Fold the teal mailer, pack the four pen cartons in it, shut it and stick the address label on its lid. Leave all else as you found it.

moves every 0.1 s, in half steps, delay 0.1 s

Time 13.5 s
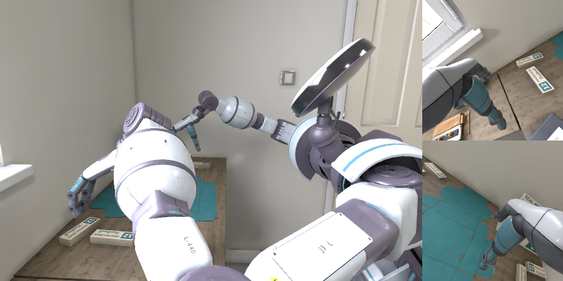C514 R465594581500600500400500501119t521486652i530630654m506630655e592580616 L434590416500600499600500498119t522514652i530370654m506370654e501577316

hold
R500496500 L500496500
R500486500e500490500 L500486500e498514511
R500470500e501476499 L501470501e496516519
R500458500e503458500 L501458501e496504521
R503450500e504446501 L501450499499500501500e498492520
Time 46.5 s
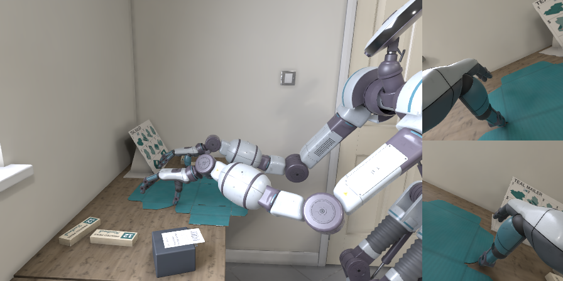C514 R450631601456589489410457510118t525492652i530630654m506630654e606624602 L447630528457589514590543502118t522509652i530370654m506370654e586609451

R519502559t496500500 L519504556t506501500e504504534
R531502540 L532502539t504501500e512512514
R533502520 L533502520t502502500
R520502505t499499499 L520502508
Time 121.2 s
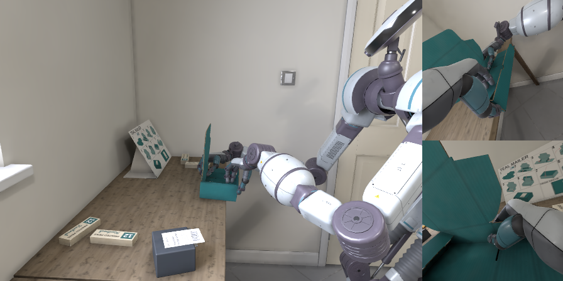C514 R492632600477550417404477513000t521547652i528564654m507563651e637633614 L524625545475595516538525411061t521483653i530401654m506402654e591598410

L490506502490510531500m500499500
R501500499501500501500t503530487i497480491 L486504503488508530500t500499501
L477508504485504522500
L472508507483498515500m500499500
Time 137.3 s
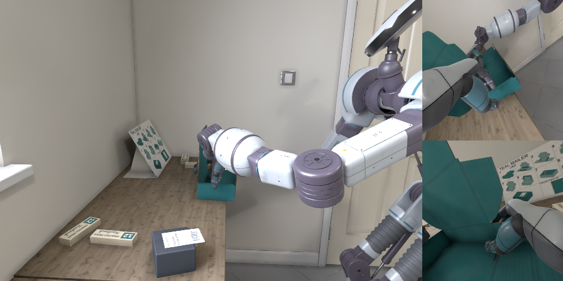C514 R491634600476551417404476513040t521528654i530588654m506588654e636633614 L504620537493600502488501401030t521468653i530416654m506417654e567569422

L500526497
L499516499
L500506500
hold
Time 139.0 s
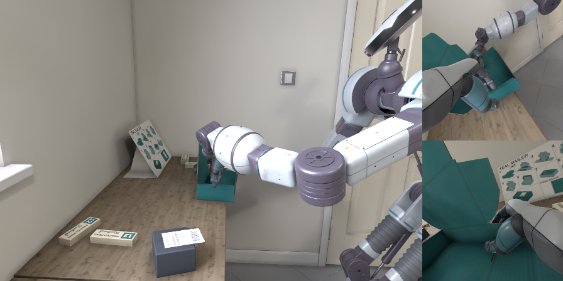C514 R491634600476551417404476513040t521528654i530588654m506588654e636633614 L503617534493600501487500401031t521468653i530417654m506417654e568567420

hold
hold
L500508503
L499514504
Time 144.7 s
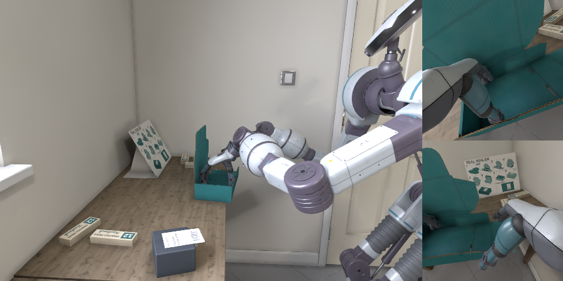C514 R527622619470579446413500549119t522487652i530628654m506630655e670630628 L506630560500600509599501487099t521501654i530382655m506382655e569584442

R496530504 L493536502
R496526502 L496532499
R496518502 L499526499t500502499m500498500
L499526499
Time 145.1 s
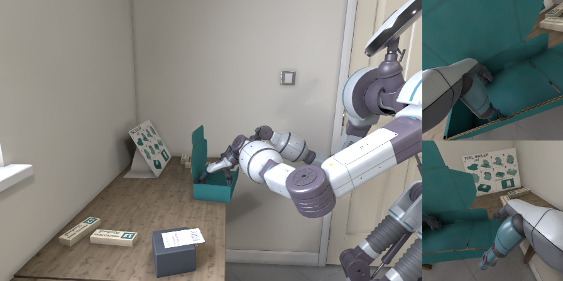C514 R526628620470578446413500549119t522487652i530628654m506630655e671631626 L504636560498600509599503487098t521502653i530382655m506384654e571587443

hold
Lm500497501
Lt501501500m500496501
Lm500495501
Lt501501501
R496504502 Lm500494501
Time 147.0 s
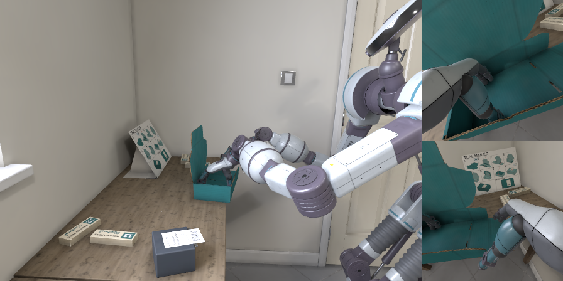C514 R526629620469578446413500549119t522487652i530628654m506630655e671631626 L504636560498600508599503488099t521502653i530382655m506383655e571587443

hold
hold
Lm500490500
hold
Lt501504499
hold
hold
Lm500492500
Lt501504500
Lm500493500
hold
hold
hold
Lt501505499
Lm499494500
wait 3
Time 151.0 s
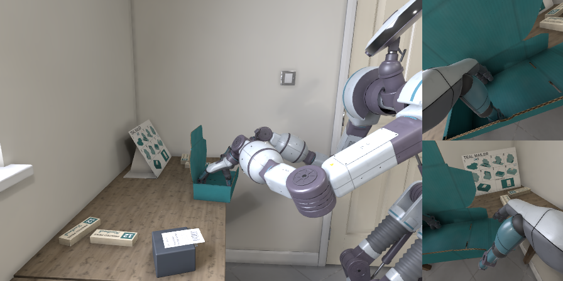C514 R526629620469578446413500549119t522487652i530628654m506630655e671631626 L504636560498600509599503487100t521502654i530382655m506381654e571587443

Lt500490501i500507501m500504500
Lt501483501i500511501m500507500
Lt501485501i500507501
Lt500488501i500502500m500506501
Lt500491501i500497500m500505501
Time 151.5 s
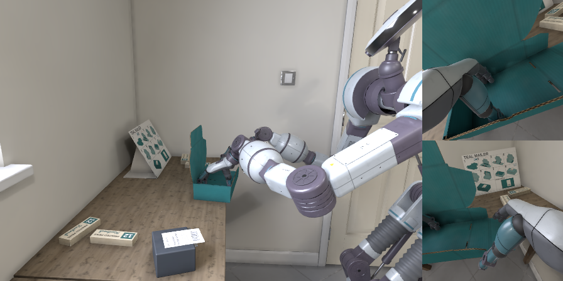C514 R526629620469578446413500549119t522487652i530628654m506630655e671631626 L504637560499600508599502487093t521500654i530392656m506381654e570587443

Lt500494500i500495500m500504501
Lt500497500i500495500m500503501
Lt500499500i500496500m500502501
Li500497499
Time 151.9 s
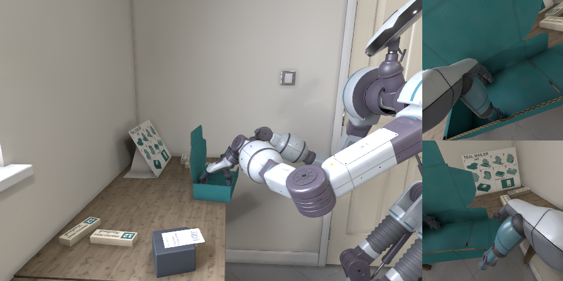C514 R526629620469578446413500549119t522487652i530628654m506630655e671631626 L504636560499600508599502487094t521499654i530387656m506381654e570587443

Lt500501500i500497499
hold
Lm500501501
Lt500501500
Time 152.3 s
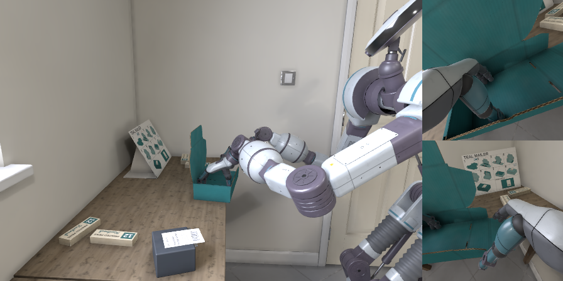C514 R526629620469578446413500549119t522487652i530628654m506630655e671631626 L504636560499600509599503488096t521500654i530384655m506382654e570587443

Li500499500
hold
Lt500501500
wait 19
R497504500
R498510493501508499500e502514474 L501520499
R497516486501518499500e503524456 L501516499
R476516488501516499500e482520461
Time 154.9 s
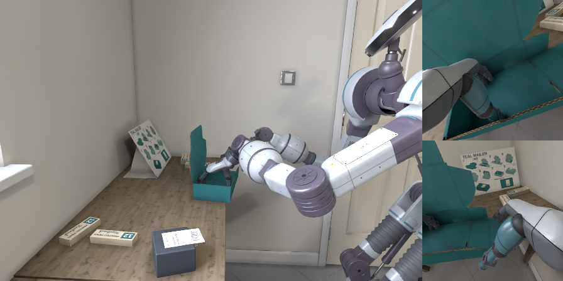C514 R526630620468579447415500552119t522487652i530628654m506630655e671632625 L504636560498600508599503488097t521500654i530383655m506382654e570587443

R452510496500510500500e457508481
R434504503e439500498
R432504508500500500500e438496505 Lt500502500
R439502503501494499500
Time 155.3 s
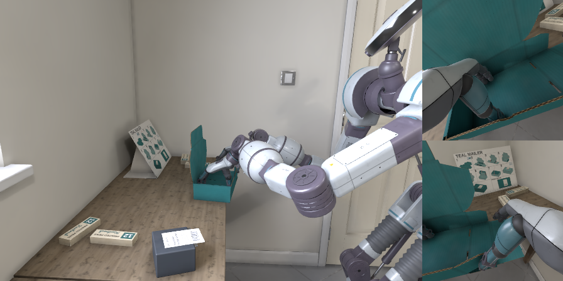C514 R516631619465579449418500557119t522485651i530628654m506630655e664635620 L504636560498600509599503488097t522500654i530383655m506382654e571587443

R450502497500486500500
R469502490500480500500 L501516499
R481502488501476501500
R487502482500474500500t500502501
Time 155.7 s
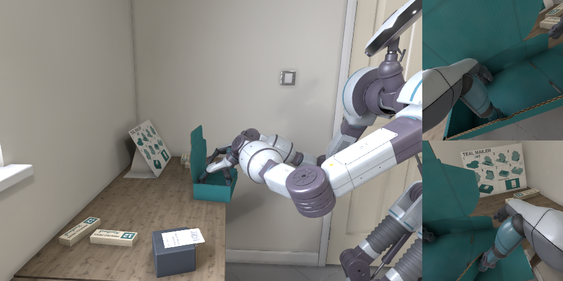C514 R508631618472579446411500546119t521485651i530628654m506630655e653631626 L504636560498600509599503488097t522500654i530383655m506382654e571587443

R487502482500472500500
R488502481500472500500
R488502481500472500500t501502500i501502499
R488502483499474499500
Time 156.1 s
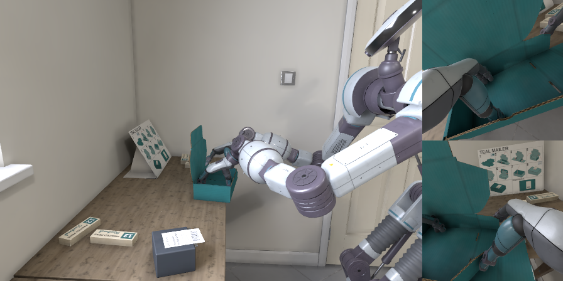C514 R507631614482579442405500530119t521486652i530628654m506630655e650627630 L504636560498600509599503488097t522500654i530383655m506382654e571587443

R488502486497478500500
R493504490499486501500t502501501i500504499
Ri500506498
Ri500506498
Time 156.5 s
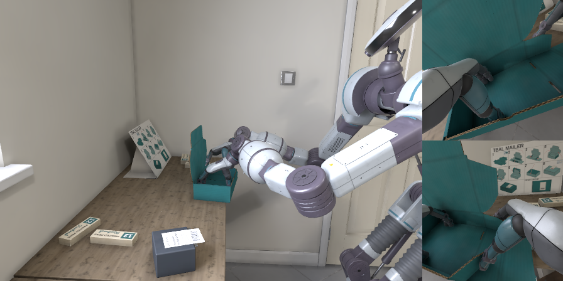C514 R505631612489579440401500517119t521487652i530627654m506630655e645624634 L504636560498600509599503488097t522500654i530383655m506382654e571587443

hold
Ri500501500
Rt501500500i500498501
hold
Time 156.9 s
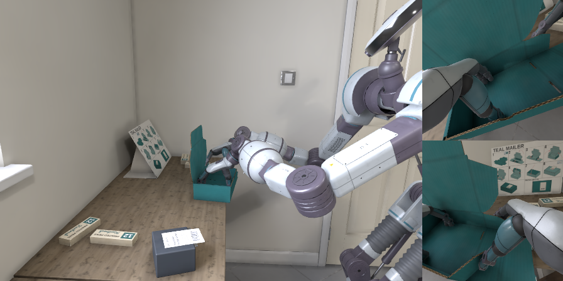C514 R506631612489579440401500517119t522487652i530632653m506630655e645624634 L504636560498600509599503488097t522500654i530383655m506382654e571587443

R499502499
hold
hold
hold
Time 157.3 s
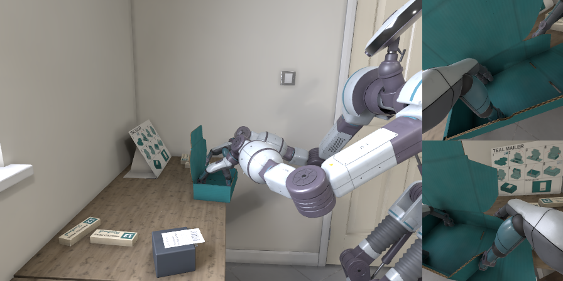C514 R506631611489579440402500517119t522486652i530629654m506630655e645624633 L504636560498600509599503488097t522500654i530383655m506382654e571587443

R506502497t500504501i500499500m500497499
R513502493m500493500
R517502491m500491500
R517504491m500489500
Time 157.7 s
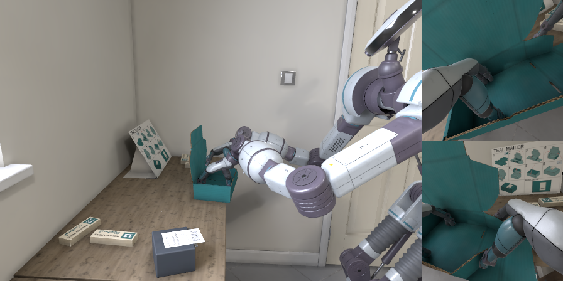C514 R508631610489579440402499517114t521490653i530625655m506624654e648625633 L504636560498600509599503488097t522500654i530383655m506382654e571587443

R517504491m500489500
R517502491m500489500
R515502487m500489500
R509502484m500489500
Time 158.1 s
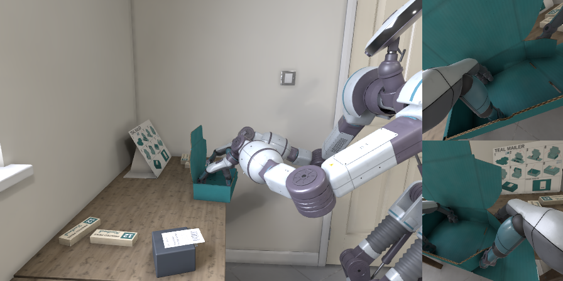C514 R511631609489579440402500517108t521490653i530624655m506612654e650626633 L504636560498600509599503487097t522500654i530383655m506382654e571587443

R504502481t501503501i500503499m500499500
R499502480t501516503i500494502m500499500
R498504479t501531504i500485503m500496499
R495504479t501529503
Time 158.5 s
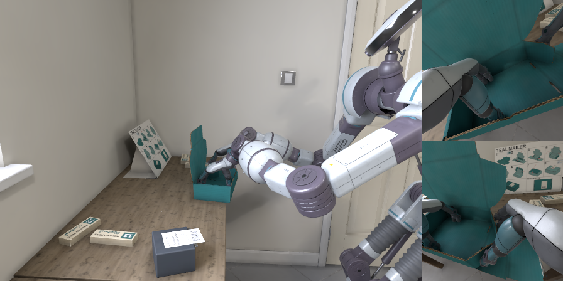C514 R512631605489579440402499518091t520501655i529619657m506605654e652627632 L504636560498600509599503488097t521500654i530383655m506382654e571587443

R492504479t501519501
R492502479t502510499i501497500m500497500
R494502480t502506499i501500499m500497500
R494502480t502507499i501500499m500496500
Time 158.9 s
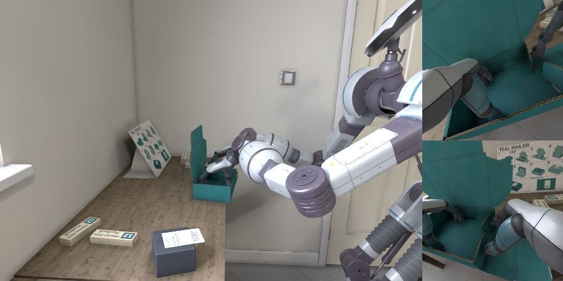C514 R512631601489579440402500518059t521521656i529603659m506600654e651627631 L504636560498600509599503488097t521500654i530383655m506382654e571587443

R494502480t502508498i501498498m500494500
R494500480t502521493i501485494m500491499
R494500480t501512495i501489494m500495499
R494502480t501502498i500493496m500501500
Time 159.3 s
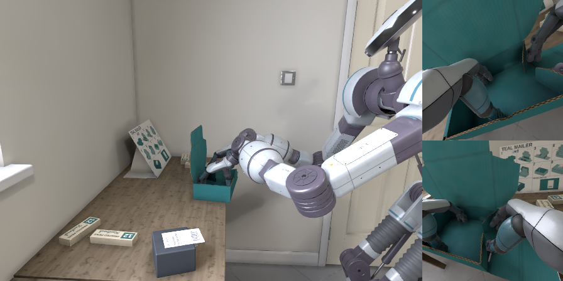C514 R511631598489579440402500517036t522536652i529591656m506592653e650628630 L504636560498600509599503488097t522500654i530383655m506382654e571587443

R495504482t500488502i500504500m500505501
R495504482t500487502i500505500
R495502482t500488502i500506501m500503501
R495502482t500491501i500505500m500502500
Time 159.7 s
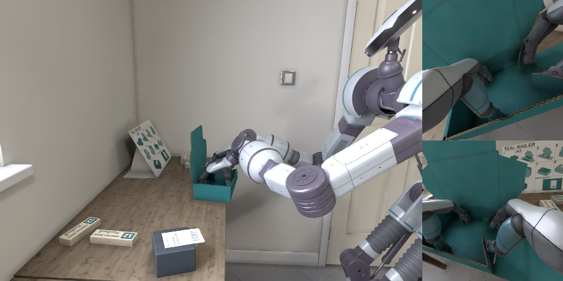C514 R510631594489579440402500517045t522529652i529592654m506596654e649629628 L504636560498600509599503488097t522500654i530383655m506382654e571587443

R494502483t500493501i500504500m500502500
R494502483t500495500i501503500
R494502483t500496500i501503500m500501500
R495502485
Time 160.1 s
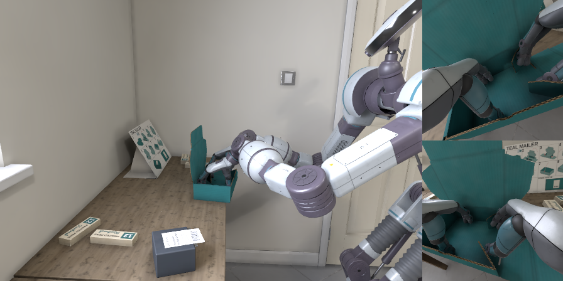C514 R510631591489579440402500517055t521521653i530596654m506598654e648629627 L504636560498600509599503488097t521500654i530383655m506382654e571587443

R495502490t500497500m500501500
hold
R499502499
hold
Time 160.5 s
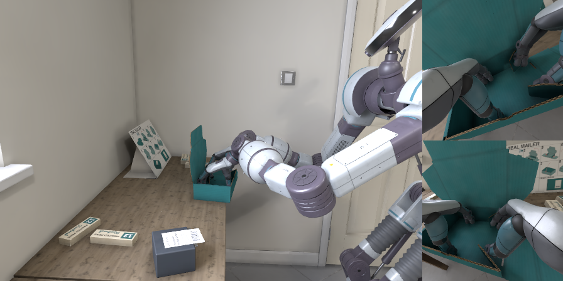C514 R509631589489579440402500518058t521519653i530598654m506598654e648630626 L504636560498600509599503487097t522500654i530383655m506382654e571587443

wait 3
Rt501498501
hold
Ri500501500
hold
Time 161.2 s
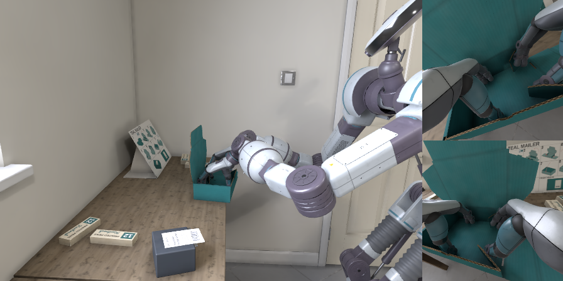C514 R509631589489579440402500518060t521518653i530598654m506599654e648630626 L504636560498600509599503487097t522500654i530383655m506382654e571587443

hold
R502502518e503498503
R505504538e509494511
R509504555e513490521
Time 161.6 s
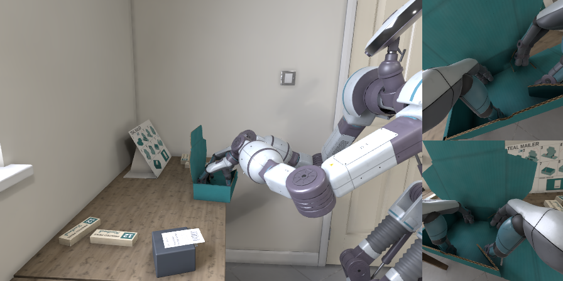C514 R510631593489579440402500517060t521518654i530598654m506599654e649629626 L504636560498600509599503487097t522500654i530383655m506382654e571587443

R509504558m500500501
R509506558t500499500
R512502558
R522488562507492507500
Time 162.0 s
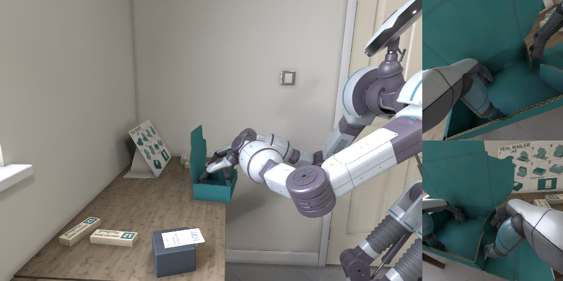C514 R512632604489579440402500517061t521517654i530599654m506599655e652627631 L504636560498600509599503487097t522500654i530383655m506382654e571587443

R533468567516482515500
R547450564526468525500
R556438558531460532500e546462557
R557446545535456533500e547466547
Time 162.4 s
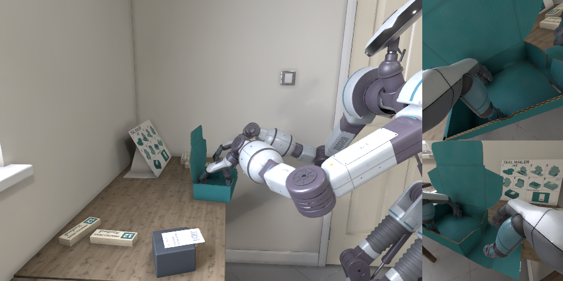C514 R519624616487585449401486501061t521517654i530599654m506599655e658622639 L504636560498600509599503487097t522500654i530383655m506383654e571587443

R553462534538456533500
R550484520541456530500
R547500508543456527500
R544512503545458526500
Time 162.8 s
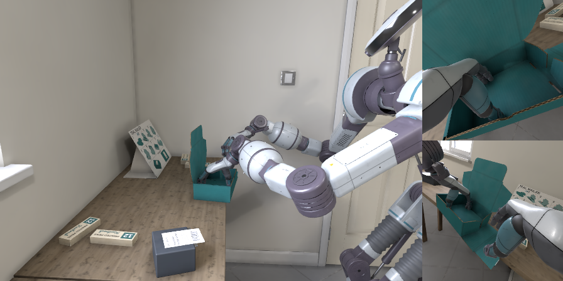C514 R530618623479592468411468466061t521517654i530599654m506599655e667616648 L504636560498600509599503487097t522500654i530383655m506382654e571587443

R544514500543458527500
R545518501543458527500
R545516501545458526500e547488508
R544518503545458526500
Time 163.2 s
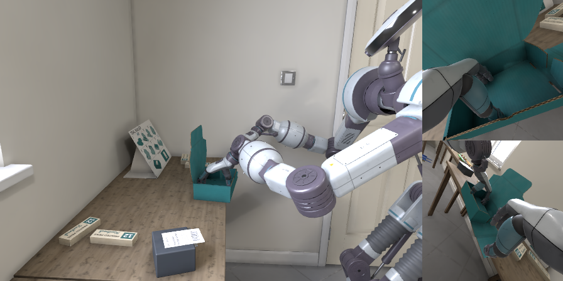C514 R540621624465593492436470429061t521517654i530599654m506599655e679611652 L504636560498600509599503487097t522500654i530383655m506382654e571587443

R542520502545458526500
R538520503545460526500
R531522505546462524500
R521526506545466523500
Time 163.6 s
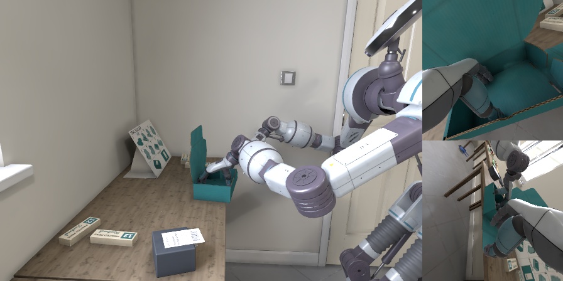C514 R547623625450586507460484410061t521517654i530599654m506599655e687609652 L504636560498600509599503487097t522500654i530383655m506382654e571587443

R512528508543468521500
R505532513544470520500
R499532513544470520500
R499534513544472520500e521488504
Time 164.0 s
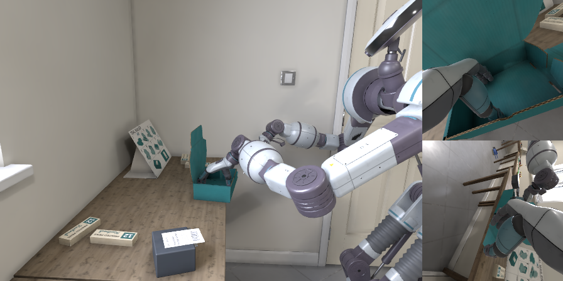C514 R549629628433571520484513402061t521517654i530599654m506599655e694605655 L504636560498600509599503487097t522500654i530383655m506382654e571587443

R498532514544472520500e523490502
R498534514544472520500
R496534516544472520500
R496534516543472521500
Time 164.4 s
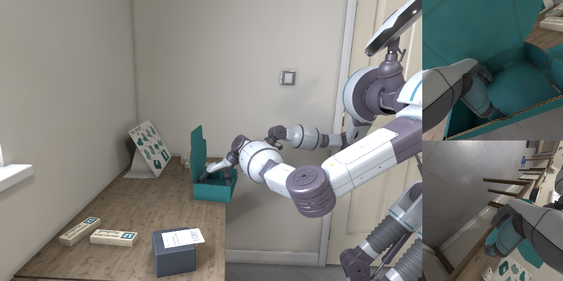C514 R548634631420555525498538407061t521517654i530599654m506599655e698603655 L504636560498600509599503487097t522500654i530383655m506382654e571587443

R498534514543472521500
R498534517543474521500
R498534517544474520500e521486504
R498528514536478517500e516488504
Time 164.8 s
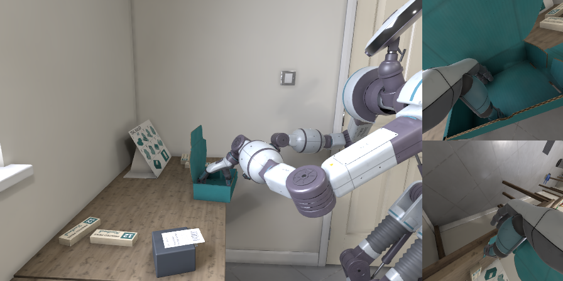C514 R547641634408532521507567427061t521517654i530599654m506599655e703598657 L504636560498600509599503487097t522500654i530383655m506382654e571587443

R496520510527484512500e510490504
R497512506516492507500e506494503
R497504503506496503500e503498500
R500504500
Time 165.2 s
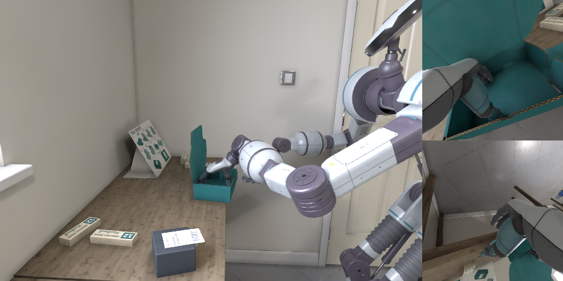C514 R546643635404524517508577437061t521517654i530599654m506599655e704597657 L504636560498600509599503487097t522500654i530383655m506383654e571587443

hold
hold
R479500505
R456498508
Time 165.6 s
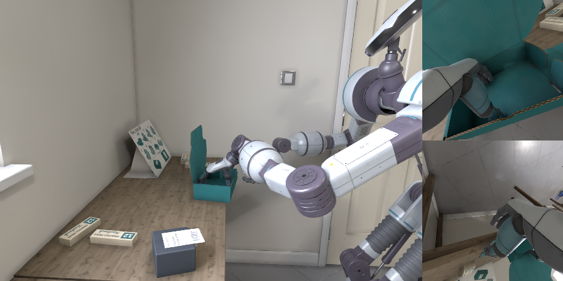C514 R547643635404524517508577436061t521517654i530599654m506599655e704597657 L504636560498600509599503487097t522500654i530383655m506382654e571587443

R442494512
R445488512e447506513
R462464508497502500500e465498514
R480446506494502500500e482488513 Lm500499500
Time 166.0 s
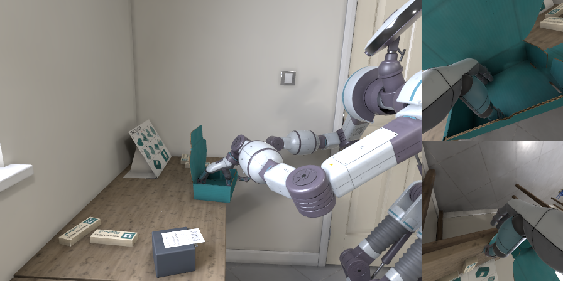C514 R536641637404524517508577436061t521517654i530599654m506599655e695598660 L504636560498600509599503488097t522500654i530383655m506383654e571587443

R485436505494502500500e485482516
R475444506494502500500e476486516
R455458507492502500500e458492515
R445468506486502500500m500500499e449498513
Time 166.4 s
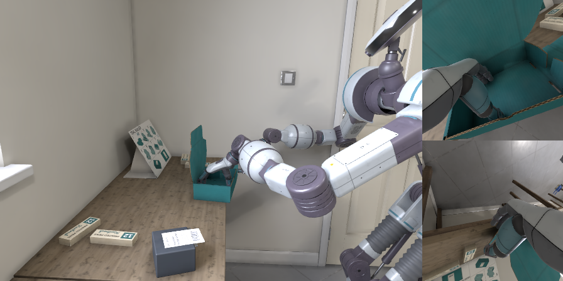C514 R532629638405525518507574433062t521517654i530599654m506599655e691595663 L504636560499600509599502487097t522499654i530383655m506382654e571587443

R456464500474506498500
R480456492467510494500
R492448485462512491500
R495450476460512490500
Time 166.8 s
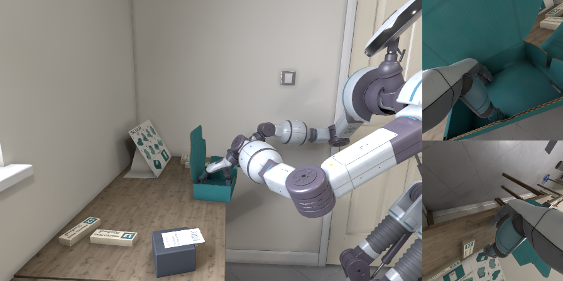C514 R526621638406530517505561421062t521517654i530599654m506600654e683595665 L504636560499600509599502488097t522500654i530383655m506382654e570587443

R493454469461514488500m499499500
R493458463463516487500
R493464458463516487500e476518488
R493470455463516487500e476522485
